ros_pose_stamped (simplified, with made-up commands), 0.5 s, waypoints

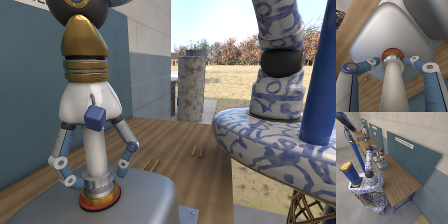R 180 516 176, 0 0 -100, 75 66 0, 59, tips 0 -38 146, 33 18 147, -32 18 147. Base. Camera -91 616 349, 69 -67 -27, -70 -72 0
pose: {position: {x: 0.1804, y: 0.5159, z: 0.1761}, orientation: {x: -0.412, y: -0.911, z: 0.000, w: 0.001}}
gripper: {position: 0.0590}
thumb: {thumb_x: 0.0000, thumb_y: -0.0380, thumb_z: 0.1464}
index: {index_x: 0.0329, index_y: 0.0179, index_z: 0.1468}
middle: {middle_x: -0.0324, middle_y: 0.0180, middle_z: 0.1469}
base: {forward: 0.0000, left: 0.0000, turn_left: 0.000}

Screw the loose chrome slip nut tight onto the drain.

pose: {position: {x: 0.1803, y: 0.5162, z: 0.1757}, orientation: {x: 0.139, y: -0.990, z: 0.000, w: 0.000}}
thumb: {thumb_x: 0.0000, thumb_y: -0.0379, thumb_z: 0.1463}
index: {index_x: 0.0329, index_y: 0.0180, index_z: 0.1468}
middle: {middle_x: -0.0322, middle_y: 0.0186, middle_z: 0.1469}
base: {forward: -0.0001, left: -0.0001, turn_left: 0.000}
